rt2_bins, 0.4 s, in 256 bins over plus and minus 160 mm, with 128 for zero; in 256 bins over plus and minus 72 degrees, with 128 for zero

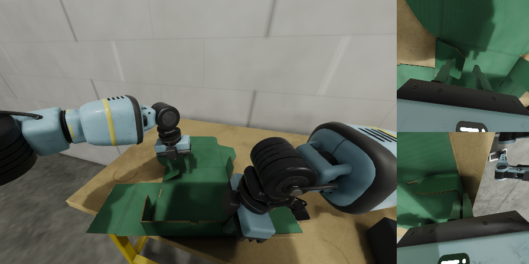R 406 -71 841, 4 26 -96, -100 0 -4, 3. L 609 69 827, 1 -15 -99, 0 -99 15, 50. Base. Camera 244 0 1196, 86 0 -52, 0 -100 0

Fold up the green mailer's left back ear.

0 117 128 128 128 128 128 255 119 158 146 116 135 127 140 128 128 128
